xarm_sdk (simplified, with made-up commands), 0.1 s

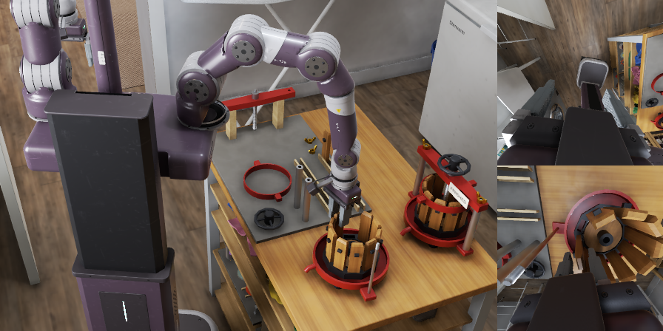R 20 -549 140, 0 -1 -100, -79 -62 0, 32. L 345 225 386, 0 0 -100, 0 -100 0, 94. Base. Camera -1302 -405 1408, 77 6 -64, 8 -100 1
right.set_servo_cartesian([19.7, -548.9, 139.8, 179.8, -0.4, -51.7])
right.set_gripper_position(287)
left.set_servo_cartesian([345.5, 224.8, 386.0, -180.0, 0.1, 0.0])
left.set_gripper_position(850)
base.move(0.0, 0.0, 0.0)

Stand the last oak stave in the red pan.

right.set_servo_cartesian([20.4, -548.6, 153.0, 179.8, -0.4, -51.5])
left.set_servo_cartesian([345.5, 225.1, 385.9, -180.0, 0.1, 0.0])
